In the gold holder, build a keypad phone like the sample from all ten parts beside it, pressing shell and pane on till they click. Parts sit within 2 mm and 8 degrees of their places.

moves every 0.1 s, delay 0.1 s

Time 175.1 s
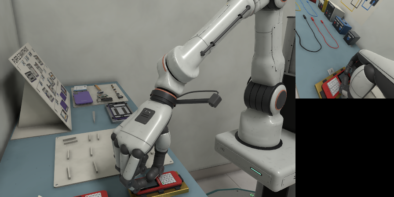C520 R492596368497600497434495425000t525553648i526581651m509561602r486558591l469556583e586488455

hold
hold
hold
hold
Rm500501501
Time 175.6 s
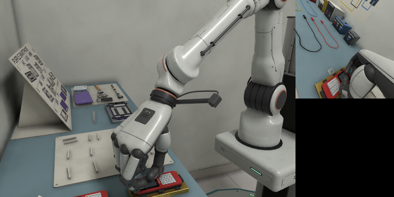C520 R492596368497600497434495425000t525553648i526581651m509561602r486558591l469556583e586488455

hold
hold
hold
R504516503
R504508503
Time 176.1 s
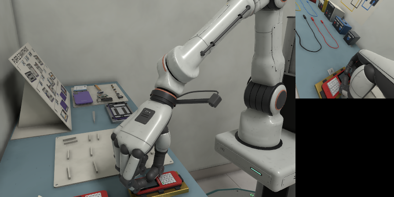C520 R492596368497600497434495425000t524553648i526581651m509562603r486558591l469556583e586488455

R503499503
R503492503t500493505
R501487502
R500484502i500502501m500500502r500500503l501500502
R500480505t500499500i500501500
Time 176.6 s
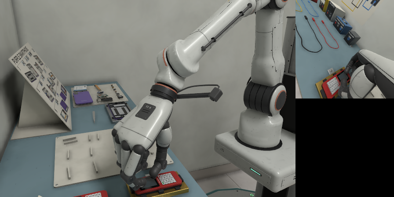C520 R493592369498600499434498425008t524546654i525587657m509562603r486558591l469556583e588488456

R501477509t500499500i500502500
R502479517501500499500t500493500i499507500
R502487524t499488502i498511500
R502493528t499489501
R502495529501500499500t499494500
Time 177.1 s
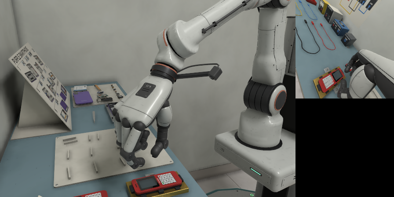C520 R493583374499600500434499425014t524542655i525592657m509562605r486558594l470556585e593486461

R502496527
R502498522t500500499
R501499514
hold
hold
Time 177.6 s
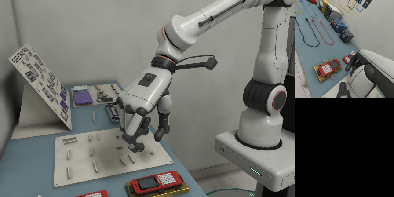C520 R495580388499600500434500425026t523533655i523599657m509562605r486558594l470556585e599486465

hold
hold
hold
hold
hold
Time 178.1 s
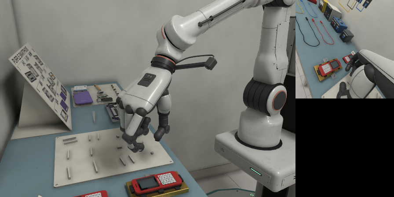C520 R494580388500600501434500425026t523533654i523599657m509562605r486558594l470556585e599486465

hold
hold
hold
hold
hold
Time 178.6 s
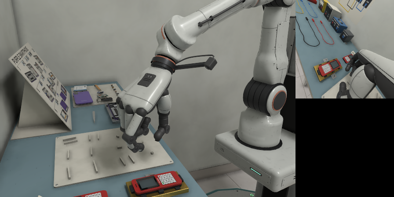C520 R494580388500600501434500425026t523533654i523599657m509562605r486558594l470556585e599486465

done
